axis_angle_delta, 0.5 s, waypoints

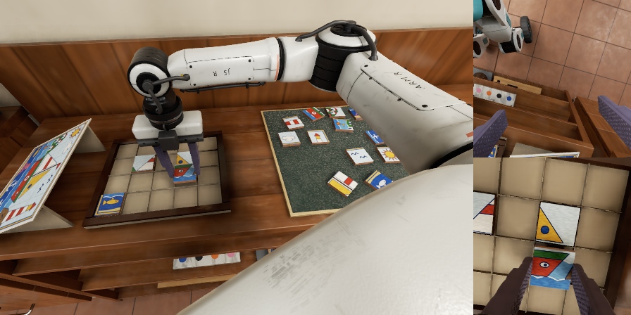R 471 -76 49, -1 0 -100, -39 -92 0, 55. L 280 359 283, 0 0 -100, 0 100 0, 128. Base. Head -30 50. Camera 137 -38 466, 56 -32 -77, -50 -87 0

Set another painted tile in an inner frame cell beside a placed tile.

right position: 0.1 0.1 -0.7; rotation: 0.67 -0.69 0.28 0.2; gripper: 4.5
left position: 0.0 0.0 0.0
base: 0.0 0.0 0.0
head: 0.1 -0.1
